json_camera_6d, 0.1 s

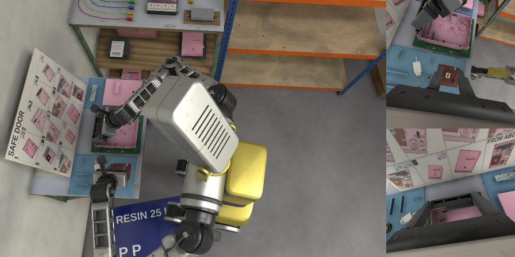R -394 -3 1204, -71 23 67, 3 -94 35, 97. L -293 151 1140, 0 -27 96, 100 5 1, 34. Base. Camera 1204, 3 -35 -94
{"right": {"position": [-0.394, -0.003, 1.204], "rotation": [-0.707, -0.271, -0.654, 0.033, -0.935, 0.352], "gripper": 0.097}, "left": {"position": [-0.293, 0.151, 1.140], "rotation": [0.048, -0.962, -0.267, 0.999, 0.047, 0.011], "gripper": 0.034}, "base": [0.000, 0.000, 0.000]}

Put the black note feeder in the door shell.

{"right": {"position": [-0.379, -0.001, 1.216], "rotation": [-0.709, -0.269, -0.651, 0.032, -0.936, 0.351], "gripper": 0.087}, "left": {"position": [-0.293, 0.151, 1.140], "rotation": [0.048, -0.963, -0.267, 0.999, 0.047, 0.011], "gripper": 0.034}, "base": [0.000, 0.000, 0.000]}
